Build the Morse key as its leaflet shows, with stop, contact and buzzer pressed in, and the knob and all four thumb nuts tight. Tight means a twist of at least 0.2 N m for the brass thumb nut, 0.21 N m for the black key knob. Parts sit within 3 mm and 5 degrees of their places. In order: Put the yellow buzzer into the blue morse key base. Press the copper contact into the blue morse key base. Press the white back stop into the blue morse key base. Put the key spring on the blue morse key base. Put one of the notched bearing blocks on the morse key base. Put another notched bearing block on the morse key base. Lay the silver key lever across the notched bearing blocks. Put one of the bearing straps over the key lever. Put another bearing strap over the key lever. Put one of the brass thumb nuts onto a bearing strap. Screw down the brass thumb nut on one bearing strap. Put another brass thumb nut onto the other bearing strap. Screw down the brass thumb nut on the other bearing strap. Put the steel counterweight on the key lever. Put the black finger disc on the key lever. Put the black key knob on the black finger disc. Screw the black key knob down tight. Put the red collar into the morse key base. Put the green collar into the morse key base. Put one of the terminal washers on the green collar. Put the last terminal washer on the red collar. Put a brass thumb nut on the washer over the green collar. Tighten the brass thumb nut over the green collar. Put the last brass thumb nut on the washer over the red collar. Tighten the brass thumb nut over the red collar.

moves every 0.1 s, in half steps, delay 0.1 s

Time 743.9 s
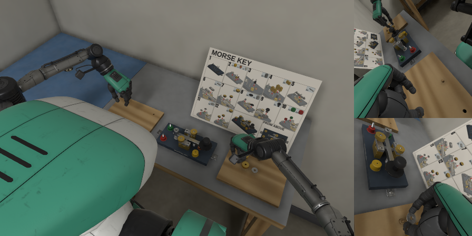C550 R555697370501600501467500594007t515531624i515563625m507544567r490541561l479540555e582632267 L445691430500600500414500550015t515475624i515432626m506457574r490460566l479461559e375635381

R496450500498494501500
R483448502498490501500e500482504
R467448506500488500500
R445462511500486500500
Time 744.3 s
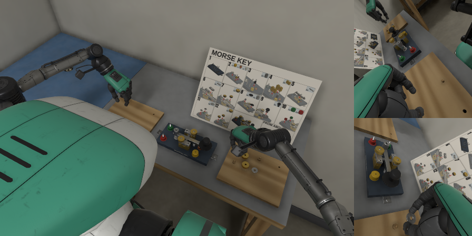C550 R551686370500600500461500592007t515531624i515563625m507544567r490541561l479540555e582629268 L445691430500600500414500550015t515475624i515432626m506457574r490460566l479461559e375635381

R429478514500486500500
R424486519500486500500
R424492523500484500500e495490552
R426496527501484502500
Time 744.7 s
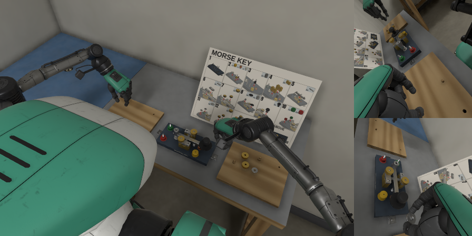C550 R535683374501600500451500587007t515531624i515563625m507544567r490541561l479540555e581627277 L445691430500600500414500550015t515475624i515432626m506457574r490460566l479461559e375635381

R428498530501486502500
R430498534500486500500
R431496536500484500500e479492569
R431498536500484500500
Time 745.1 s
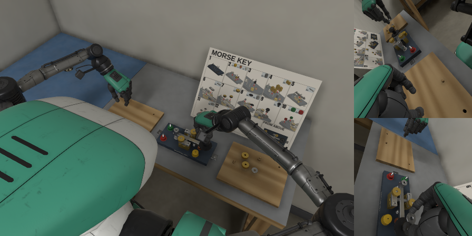C550 R519683381500600500441500581007t515531624i515563625m507544567r490541561l479540555e578626291 L445691430499600500414500550015t515475624i515432626m506457574r490460566l479461559e375635381

R430500534500486500500
R430500534501486502500
R432498533503486501500
R432502533502486499500e463498560
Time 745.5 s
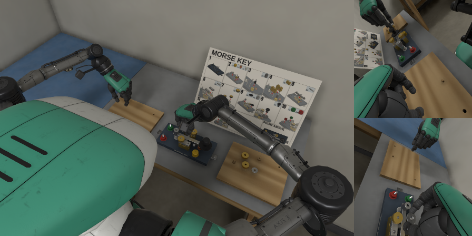C550 R504683389500600500433500574007t515531624i515563625m507544567r490541561l479540555e571627305 L445691430499600500414500550015t515475624i515432626m506457574r490460566l479461559e375635381

R432504533500486500500
R436512533501490502500
R445524528t501507499i501495499
R464536518i501494498r500501499l500501499
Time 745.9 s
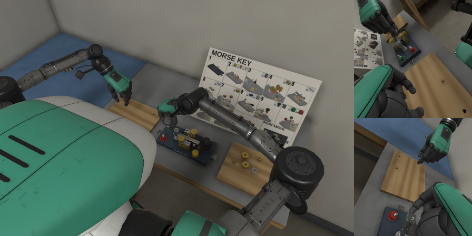C550 R490686396500600500427500569007t515531624i515563625m507544567r490541561l479540555e563628316 L445691430500600500414500550015t515475624i515432626m506457574r490460566l479461559e375635381

R483546506t500508498i501493498m500500499r500501498e488512515
R494546501t500507498i501494498m500501498l500501498
R497538499t500503499i500498500m500500499l500500499
R499530498t500501500i500499500
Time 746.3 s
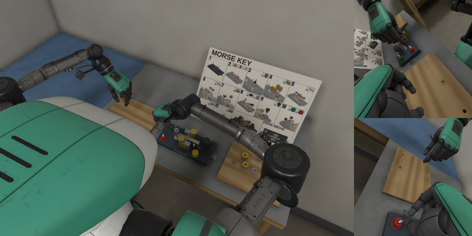C550 R488695397500600500428500569000t515538623i516557624m507544566r490542559l479541553e561631319 L445691430500600500414500550015t515475624i515432626m506457574r490460566l479461559e375635381

R500490500500500500500t500498502i500501502m499499508r500498507l500498507
Rt500498501i500502501l501498506
Rt500504499i500496499m500500503r500500503l501499503
Rt500506498i500494498m500500497r500501498l501500498
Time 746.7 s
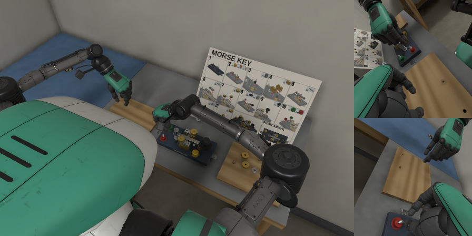C550 R488694397500600500428500569000t515537624i516558625m506543573r490540565l479539559e561631319 L445691430500600500414500550015t515475624i515432626m506457574r490460566l479461559e375635381

Rr500500497
Rt500504499i500496499m500500497r500500497l500500497
R499498498t500495502i499505502m500500505r500500504l500500503
R499496498i499504502m500500502r500500502l500500502
